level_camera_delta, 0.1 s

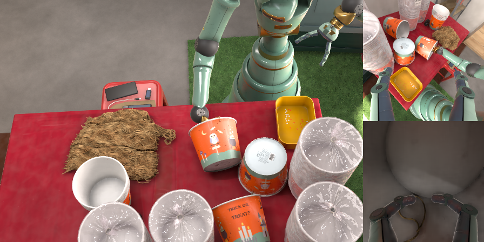R 31 1408 640, 37 37 -85, -88 -17 -45, 19, tips 0 -15 84, 0 15 85. L 304 1037 806, -63 68 -38, -65 -18 74, 83, tips 0 50 96, 0 -49 97. Camera 1450, -6 87 49, 100 7 0

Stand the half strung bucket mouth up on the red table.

R491492517500500500499t500500500i500499500 L500500500
